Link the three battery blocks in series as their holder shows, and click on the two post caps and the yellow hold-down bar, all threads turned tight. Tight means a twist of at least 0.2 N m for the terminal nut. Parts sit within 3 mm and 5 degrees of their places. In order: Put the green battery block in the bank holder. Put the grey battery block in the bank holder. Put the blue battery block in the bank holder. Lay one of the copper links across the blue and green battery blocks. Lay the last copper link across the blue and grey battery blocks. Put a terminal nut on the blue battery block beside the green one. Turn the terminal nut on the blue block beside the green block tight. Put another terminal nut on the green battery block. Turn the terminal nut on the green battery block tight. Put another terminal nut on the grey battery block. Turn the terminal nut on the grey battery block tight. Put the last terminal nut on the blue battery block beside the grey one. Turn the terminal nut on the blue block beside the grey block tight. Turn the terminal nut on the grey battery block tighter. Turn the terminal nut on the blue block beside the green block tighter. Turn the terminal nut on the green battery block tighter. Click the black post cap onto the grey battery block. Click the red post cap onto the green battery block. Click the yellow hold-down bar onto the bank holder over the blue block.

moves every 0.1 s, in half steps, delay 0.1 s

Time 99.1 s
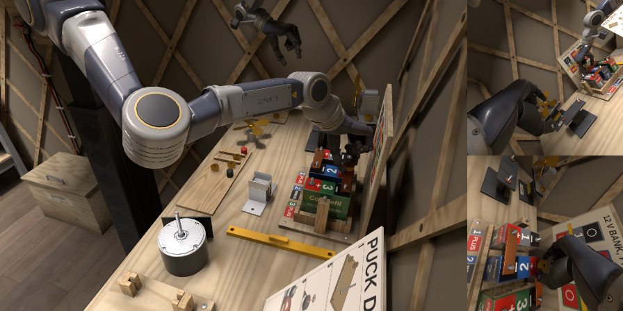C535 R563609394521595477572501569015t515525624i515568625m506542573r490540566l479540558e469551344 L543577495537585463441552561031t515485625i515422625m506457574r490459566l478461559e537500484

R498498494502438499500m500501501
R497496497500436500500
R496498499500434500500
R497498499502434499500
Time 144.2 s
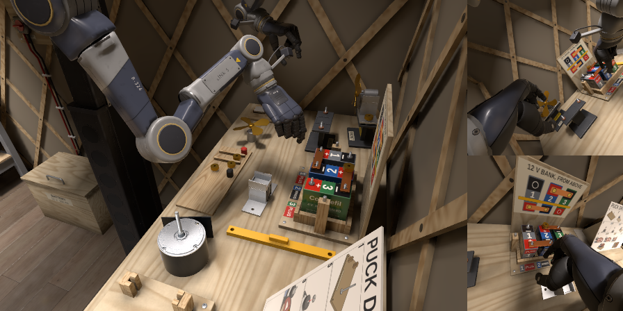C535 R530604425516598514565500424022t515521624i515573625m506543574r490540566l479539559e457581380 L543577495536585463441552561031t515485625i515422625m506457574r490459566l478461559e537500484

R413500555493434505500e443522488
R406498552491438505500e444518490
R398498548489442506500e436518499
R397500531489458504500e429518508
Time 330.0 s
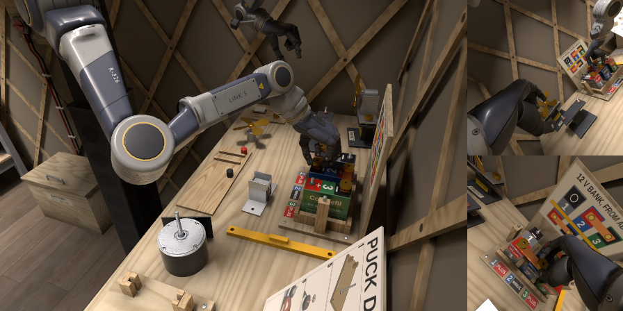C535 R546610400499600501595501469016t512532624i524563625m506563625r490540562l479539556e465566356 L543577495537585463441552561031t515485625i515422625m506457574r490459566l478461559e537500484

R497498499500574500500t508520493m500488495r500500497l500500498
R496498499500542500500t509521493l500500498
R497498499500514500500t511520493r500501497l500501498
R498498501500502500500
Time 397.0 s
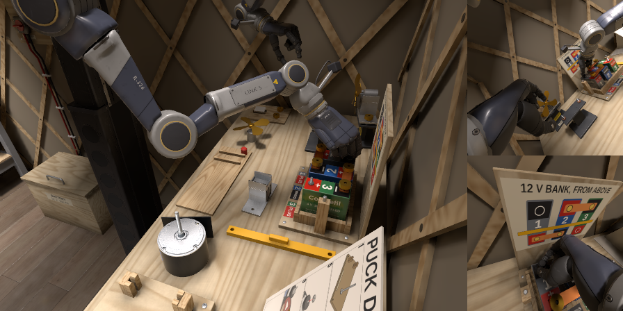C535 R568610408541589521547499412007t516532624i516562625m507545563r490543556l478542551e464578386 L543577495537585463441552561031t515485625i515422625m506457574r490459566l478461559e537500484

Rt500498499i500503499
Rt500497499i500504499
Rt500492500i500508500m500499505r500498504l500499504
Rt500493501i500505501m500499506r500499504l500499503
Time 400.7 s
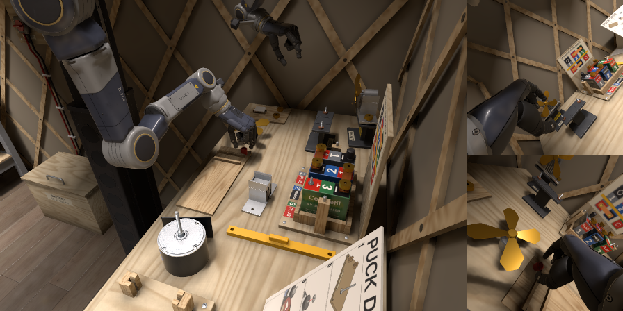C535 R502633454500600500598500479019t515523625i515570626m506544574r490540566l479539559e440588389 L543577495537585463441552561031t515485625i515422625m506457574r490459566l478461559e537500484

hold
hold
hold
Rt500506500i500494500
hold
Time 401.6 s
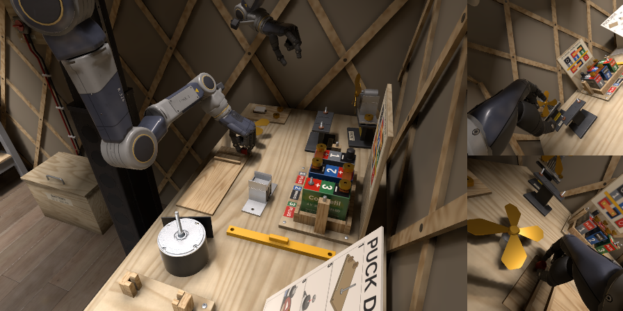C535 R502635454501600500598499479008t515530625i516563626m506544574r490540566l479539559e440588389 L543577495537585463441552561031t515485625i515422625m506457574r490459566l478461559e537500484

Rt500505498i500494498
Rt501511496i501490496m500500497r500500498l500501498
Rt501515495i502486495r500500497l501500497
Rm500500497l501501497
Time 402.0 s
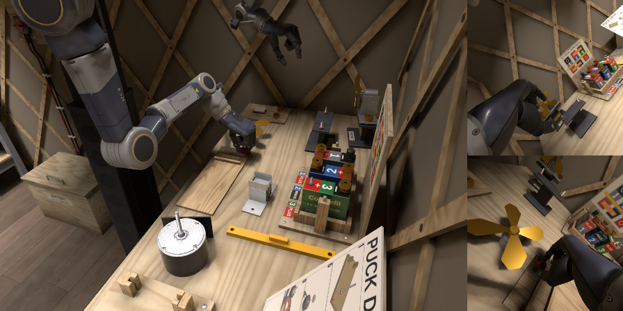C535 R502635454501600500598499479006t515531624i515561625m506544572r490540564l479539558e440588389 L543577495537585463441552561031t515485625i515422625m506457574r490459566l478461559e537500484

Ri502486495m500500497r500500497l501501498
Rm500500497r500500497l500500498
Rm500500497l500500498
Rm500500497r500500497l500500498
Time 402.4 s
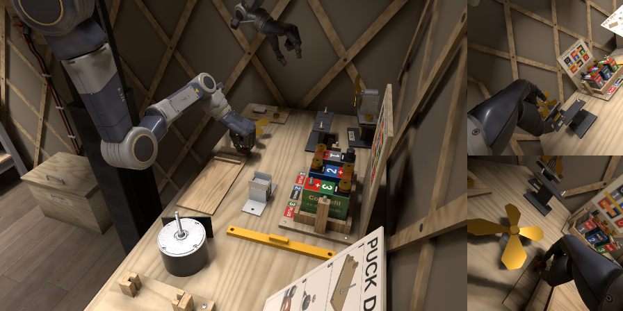C535 R502635454501600500598499479006t515531624i515560625m506544568r491540560l479540554e440588389 L543577495537585463441552561031t515485625i515422625m506457574r490459566l478461559e537500484

hold
R499490496m500500497r500501497l500501498
R502474493
R512462475m500500497l500501498
R528458446501500502500m500501498r499501499
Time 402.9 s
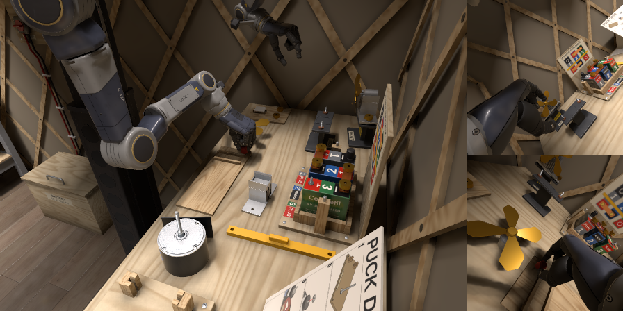C535 R503631453501600500598499480006t515531624i515560625m506544565r491541557l479541552e438588389 L543577495537585463441552561031t515485625i515422625m506457574r490459566l478461559e537500484

R539460423
R543462415
R545464415r500501499
R547466414
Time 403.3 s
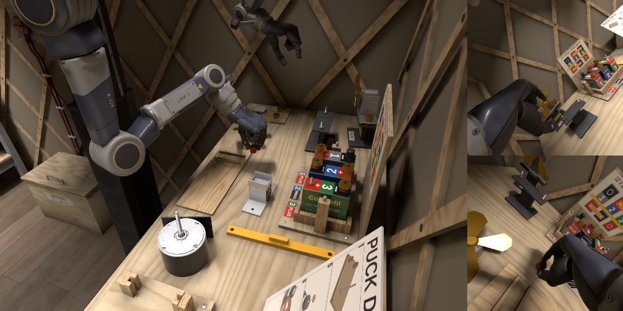C535 R512622436499600500598501479007t515531624i515560625m506545563r490542557l478541551e431589387 L543577495537585463441552561031t515485625i515422625m506457574r490459566l478461559e537500484

R547464414
R545464415
R545464415
R547464414e532494476
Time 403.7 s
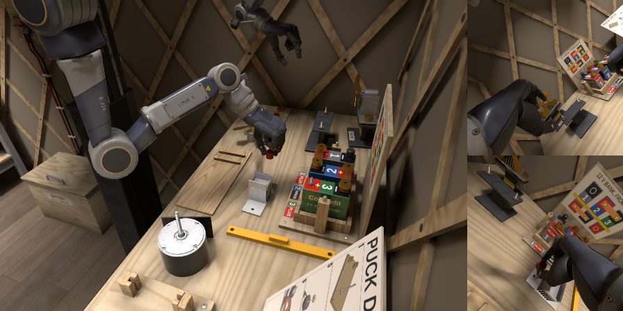C535 R523615417499600500598501479007t515531624i515560625m506545563r490542556l478541551e432589386 L543577495537585463441552561031t515485625i515422625m506457574r490459566l478461559e537500484

R547464414500500500500
R544464413
R543464415t502515496
R542466418
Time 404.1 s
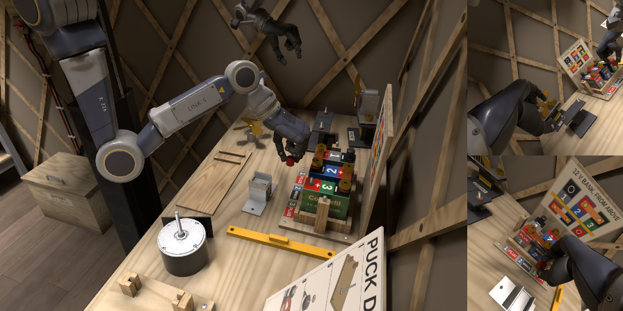C535 R533607398499600500598501480007t515531624i515560625m506545563r490542556l478541551e441587379 L543577495537585463441552561031t515485625i515422625m506457574r490459566l478461559e537500484

R534476433498500501500
R523492456
R511502477500500500500
hold
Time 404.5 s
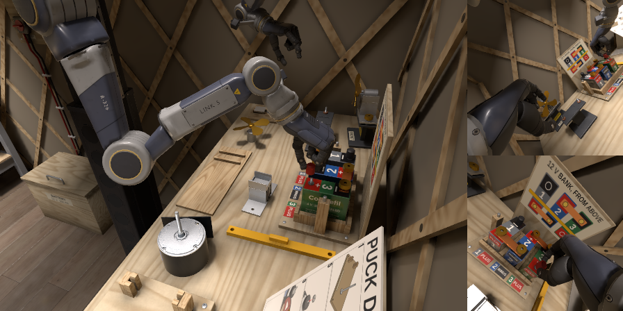C535 R540603386498600500598502480006t516531624i515561625m506545563r490542556l478541551e446585375 L543577495537585463441552561031t515485625i515422625m506457574r490459566l478461559e537500484

hold
hold
hold
hold
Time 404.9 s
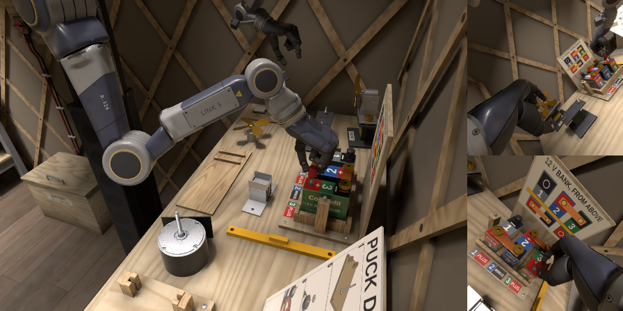C535 R540604385499600500598501480006t516531624i515561625m506545563r490542556l478541551e446585375 L543577495537585463441552561031t515485625i515422625m506457574r490459566l478461559e537500484

hold
R498500501
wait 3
R497504499
R497510499
R497512499501500502500
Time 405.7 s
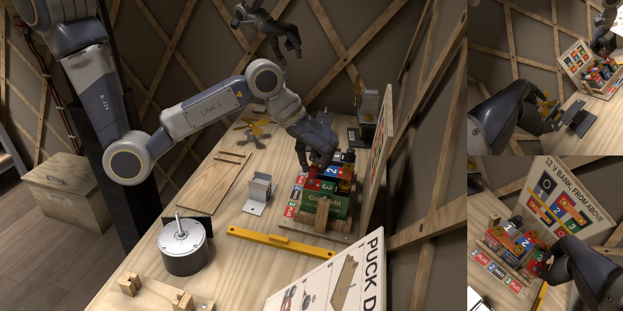C535 R540605385498600500598501480006t516531624i515561625m506545563r490542556l478541551e445585375 L543577495537585463441552561031t515485625i515422625m506457574r490459566l478461559e537500484

R497510499
R497506499
hold
hold
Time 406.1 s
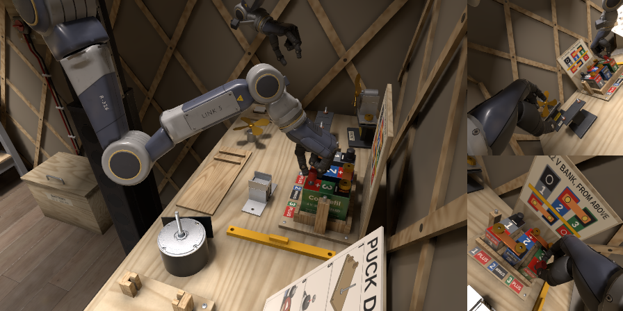C535 R540607385498600500598502480006t516531624i515561625m506545563r490542556l478541551e445585376 L543577495537585463441552561031t515485625i515422625m506457574r490459566l478461559e537500484

hold
R496506499t502525490i504477491r500500501
R496514499t504537482i507466482m500500501l500500501
R497516499t505540479i508463479
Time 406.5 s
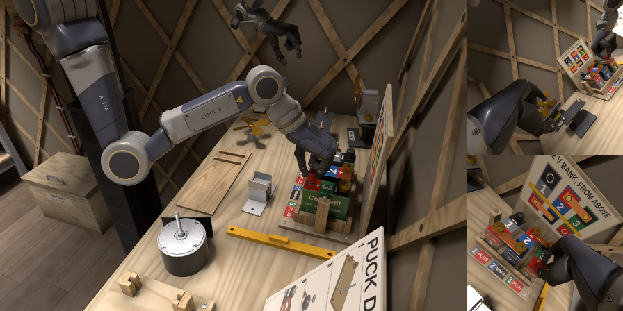C535 R540608385497600500598503480005t515533624i515561625m506545563r490542557l478541551e444585376 L543577495537585463441552561031t515485625i515422625m506457574r490459566l478461559e537500484

R500512500i508462478m500499500r500501499l500501500
R498514501m500500499
R497518499
R497522499
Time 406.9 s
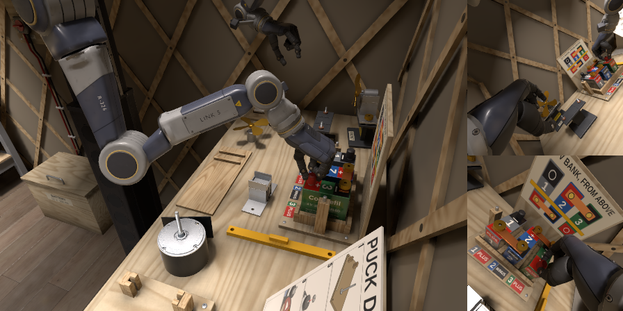C535 R540609385499600500598501480005t515533624i516560625m507545563r490543556l478542551e443585377 L542577495537585463441552561031t515485625i515422625m506457574r490459566l478461559e537500484

R497528499
hold
hold
R497518499
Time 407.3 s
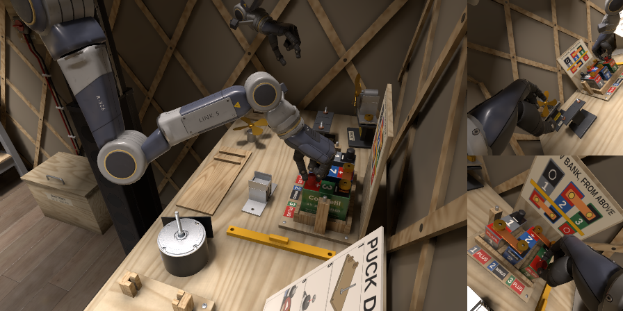C535 R540610385499600500598501480005t515532624i516559625m507545563r490543556l478542551e443586377 L542577495537585463441552561031t515485625i515422625m506457574r490459566l478461559e537500484

R497512499
R497506499
R497498499
R497494499
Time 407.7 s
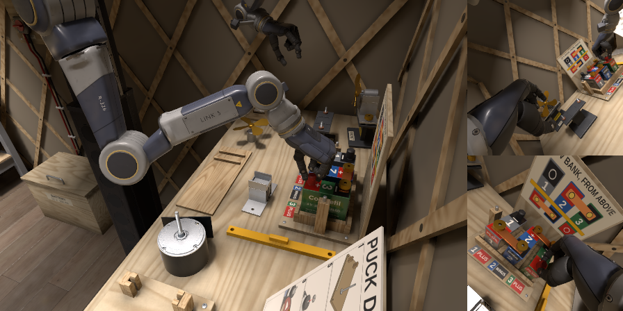C535 R540610385498600500598502480005t515532624i516560625m507545563r490543556l478542551e444586376 L543577495536585463441552561031t515485625i515422625m506457574r490459566l478461559e537500484

R497490499
hold
R498490501
hold
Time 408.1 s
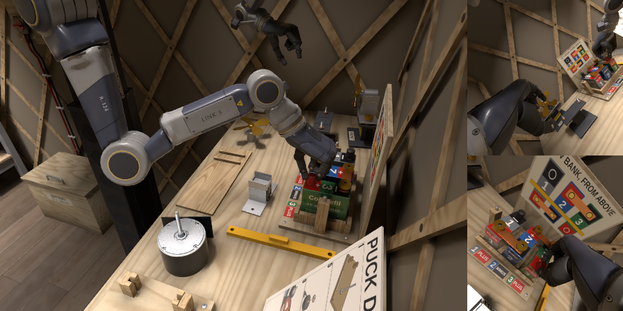C535 R540609385497600500598503480005t515532624i516560625m507545563r490543556l478542551e444586376 L543577495537585463441552561031t515485625i515422625m506457574r490459566l478461559e537500484

hold
Rt502522493i503479492
Rt500501500i500499500
R497492499t500499500i500501500
Rt500498499i500502499
Rt500498499i500503499
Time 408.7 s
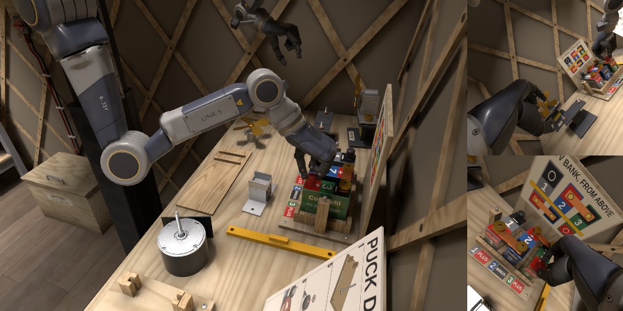C535 R540608385498600500598502480009t515529625i515562625m507545563r490543556l478542551e444585376 L543577495537585463441552561031t515485625i515422625m506457574r490459566l478461559e537500484

Rt500496500i500505500m500500502r500499502l500499501
Rt500497500m500497504r500500504l501497503
Rm500500505r500499504l500499503
Rm500499507r500497504l501499505
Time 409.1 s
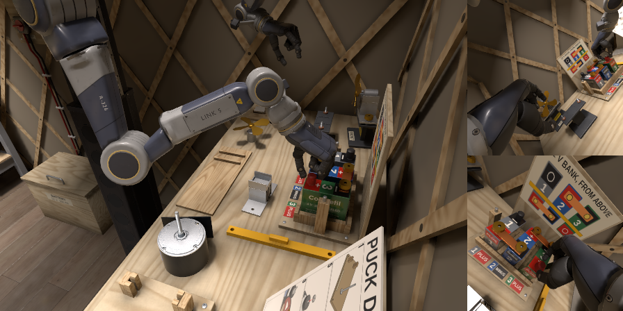C535 R540608385498600500598502480014t515526624i515567625m507543566r490543559l478540553e444585376 L543577495537585463441552561031t515485625i515422625m506457574r490459566l478461559e537500484

Rm500500503r500497504
R495490498500496500500t500501500m500500502r500499505l501499504
R492474494500490500500m500500502
R485476486501476497500r500500502
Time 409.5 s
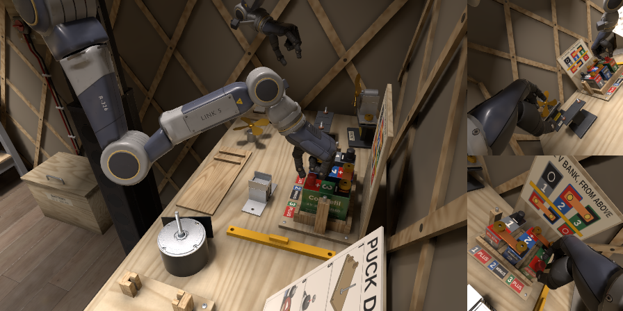C535 R540607385498600500598502482014t515526624i515567625m507543570r490540564l479539558e444585376 L543577495537585463441552561031t515485625i515422625m506457574r490459566l478461559e537500484

R474494475501456497500m500500502r500500501l500500501
R468510469500442500500m500500502
R466518467500438500500m500500502
R466524469499438498500
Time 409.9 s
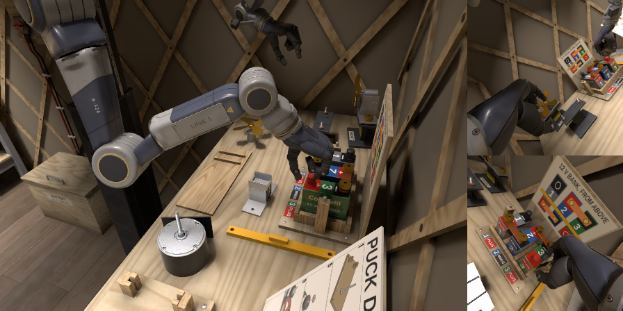C535 R535606380498600500599502517013t515527624i516567625m507543573r490540566l479539560e439586374 L543577495537585463441552561031t515485625i515422625m506457574r490459566l478461559e537500484

R468524469499438498500e493494473
R467524467500436500500
R467524467502436499500
R468524469502438499500
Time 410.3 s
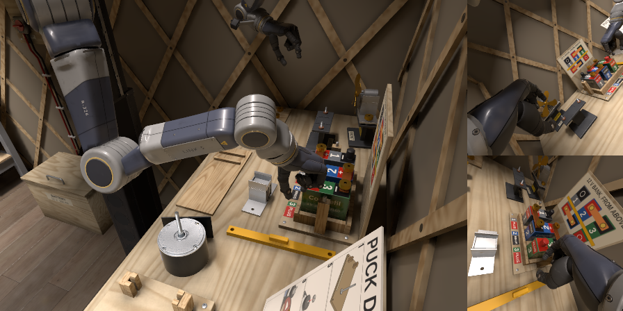C535 R528612373499600499580501561013t515527624i516567625m507543574r490540566l479539560e438584368 L543577495537585463441552561031t515485625i515422625m506457574r490459566l478461559e537500484

R466528469500438500500
R469538471500442500500
R474550475500452500500
R481554483499468498500
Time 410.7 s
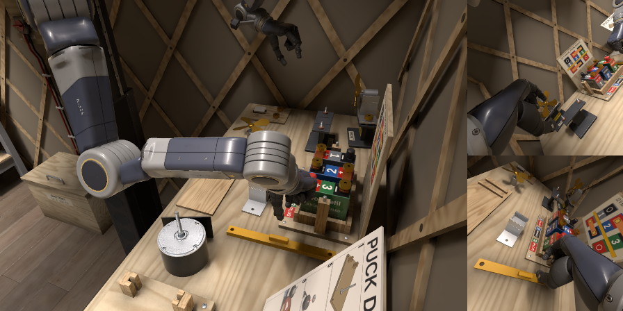C535 R521620366500600500546500589013t515527624i516567625m507543574r490540566l479539560e441581362 L543577495537585463441552561031t515485625i515422625m506457574r490459566l478461559e537500484

R489546493500484500500
R496530499500494500500
R498512501
R498502501
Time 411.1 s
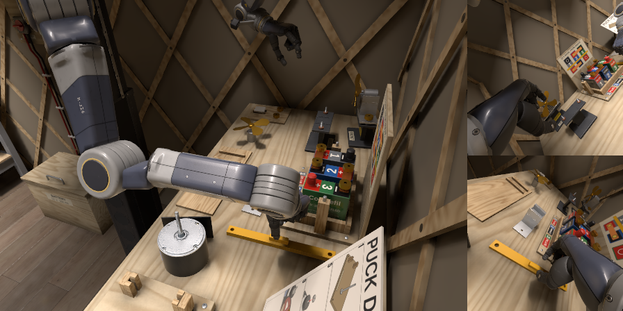C535 R520628364500600501535499594013t515527624i516567625m507543574r490540566l479539560e442581361 L543577495537585463441552561031t515485625i515422625m506457574r490459566l478461559e537500484

hold
hold
R498514501
R498528501
R498532501
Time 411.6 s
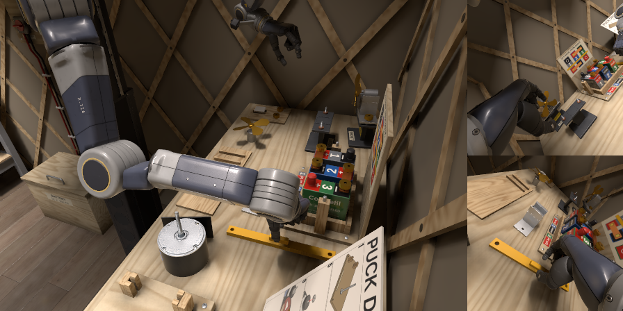C535 R520632365500600500535500594013t515527624i516567625m507543574r490540566l479539560e442581362 L543577495537585463441552561031t515485625i515422625m506457574r490459566l478461559e537500484

R500528500
R498516501
hold
hold
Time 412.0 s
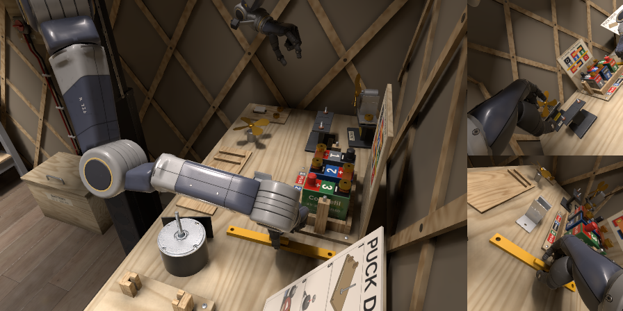C535 R520636365500600500535500594013t515527624i515567625m507543574r490540566l479539560e442581362 L543577495537585463441552561031t515485625i515422625m506457574r490459566l478461559e537500484

hold
Rt500503500i500497500
Rt500504500i500496500
Ri500496500
Rt500503500i500496500
Rt500503500i500496500
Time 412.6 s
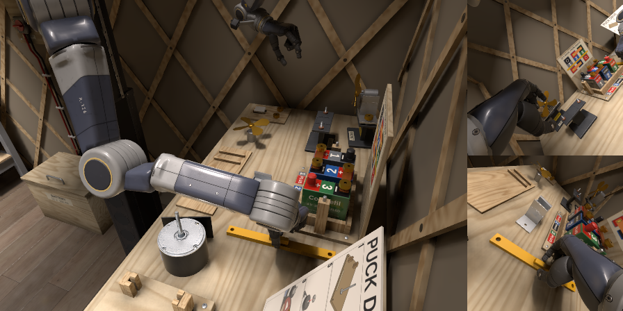C535 R520636365500600500535500594008t515530624i516563625m507543574r490540566l479539560e442581362 L543577495537585463441552561031t515485625i515422625m506457574r490459566l478461559e537500484

Ri500496500
Rt500503500i500495500
Rt500503500i501495500
Rt500503500i501495500
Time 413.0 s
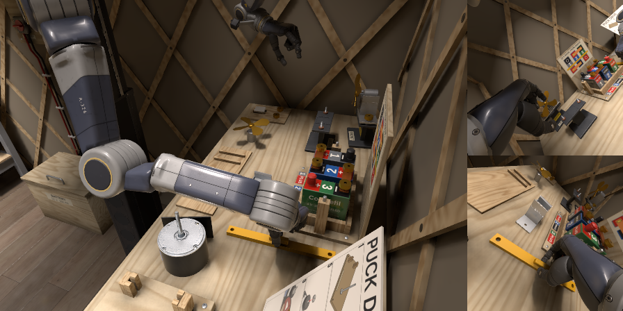C535 R520636365500600500535500594003t515533624i516559626m507543574r490540566l479539560e442581362 L543577495537585463441552561031t515485625i515422625m506457574r490459566l478461559e537500484

Rt500504499i501495498
Rt501515495i502485494m500500498r500500498l500500498
Rt503525489i505476488m500500497r500500497
R498500501t503527488i505475487m500500497l501500497
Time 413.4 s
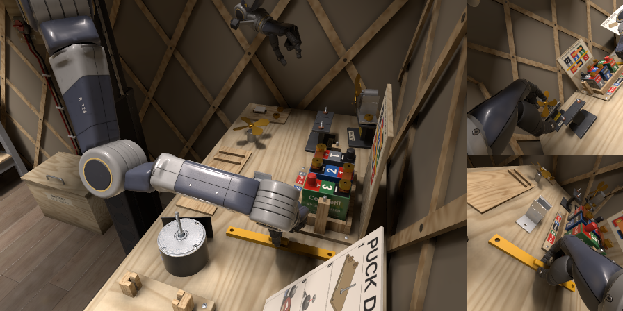C535 R520636365500600500535500594000t515535624i516556625m507543573r490540565l479539559e442581362 L543577495537585463441552561031t515485625i515422625m506457574r490459566l478461559e537500484

Ri505474487m500500497r500500497
Rt503526489m500500497r500500497l501501498
Rm500500497r500500497l500500498
Rm500500497r500500497l500500498
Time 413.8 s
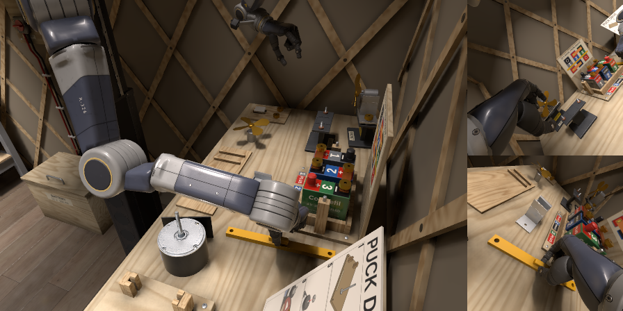C535 R520636365500600500535500594000t515535624i517556625m507543569r490540561l479540556e442581362 L543577495537585463441552561031t515485625i515422625m506457574r490459566l478461559e537500484

R497496499
R497480499m500500497r500501497l500501498
R498456501
R500428500
